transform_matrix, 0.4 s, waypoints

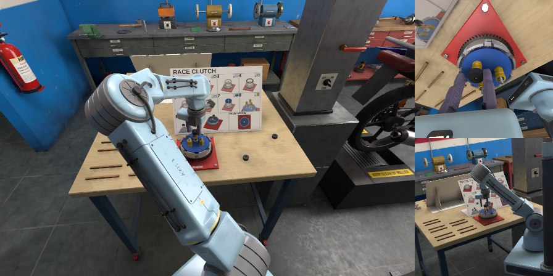R 487 -226 107, 0 -1 -100, -90 -43 0, 34. Head -40 42. Camera 5 131 611, 57 -48 -67, -64 -76 0
matrix: 0.432 -0.902 -0.002 0.487 -0.902 -0.432 -0.006 -0.226 0.005 0.004 -1.000 0.107; gripper: 0.034
head: -0.700 0.732

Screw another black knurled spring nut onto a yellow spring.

matrix: 0.763 -0.647 0.001 0.439 -0.647 -0.763 -0.007 -0.223 0.005 0.005 -1.000 0.137; gripper: 0.038
head: -0.697 0.733
